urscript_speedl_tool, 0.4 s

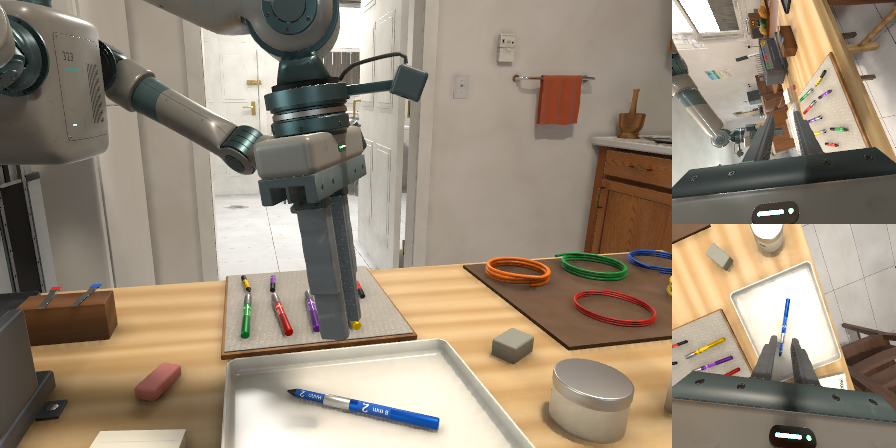R 4 194 388, 14 99 -5, -33 0 -94, 26. L -61 155 738, -32 26 -91, 9 97 24, 36. Camera 296, 0 27 96, 100 0 0

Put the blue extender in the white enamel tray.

speedl(in_tool([0.004, 0.000, -0.028, 0.00, 0.00, 0.00]), a=5) # right
rq_move(203) # right
speedl(in_tool([0.000, 0.000, 0.000, 0.00, 0.00, 0.00]), a=5) # left
rq_move(184) # left
